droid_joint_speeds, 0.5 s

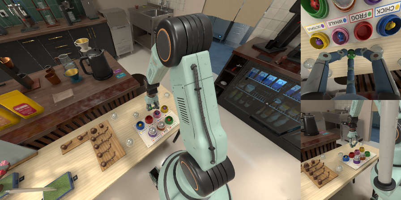R joints 10 28 118 2 27 -64, 409 -80 102, 1 -1 -100, 62 79 0, 21, tips 0 -18 147, 17 10 147, -16 9 147. Torso joints 289. Base. Camera 35 169 754, 52 -34 -78, -54 -84 0

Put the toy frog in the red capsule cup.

[-0.20, -0.06, 0.28, -0.07, -0.22, -0.12, 0.96, 0.000, 0.000, 0.000, 0.000, 0.000, 0.000, 0.000, 0.000, 0.000, 0.000, 0.000, 0.000, 0.000]
